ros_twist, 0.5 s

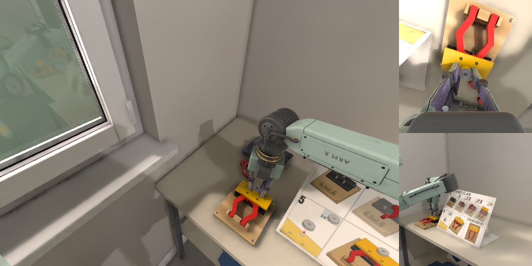R 617 36 69, 0 0 -100, -8 100 0, 25. Base. Camera 231 40 571, 68 36 -64, 47 -89 0

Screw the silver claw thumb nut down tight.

twist: {linear: {x: 0.000, y: -0.001, z: -0.001}, angular: {x: 0.00, y: 0.00, z: -1.06}}
gripper: {position: 0.000}
cmd_vel: {linear: {x: 0.000, y: 0.000}, angular: {z: 0.000}}
